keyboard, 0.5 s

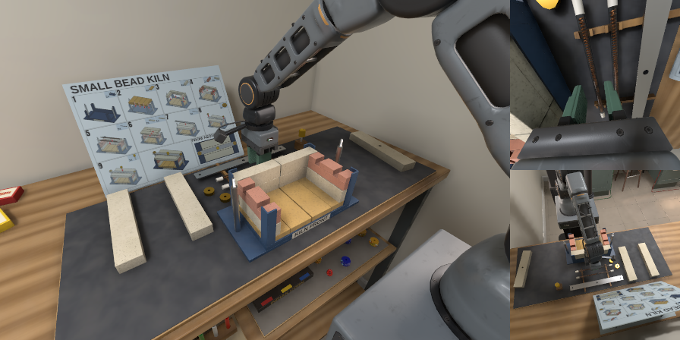R 7 338 530, 0 100 0, -52 0 85, 31. Base. Camera 410, -1 57 82, 100 1 0

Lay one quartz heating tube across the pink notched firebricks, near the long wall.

> f26
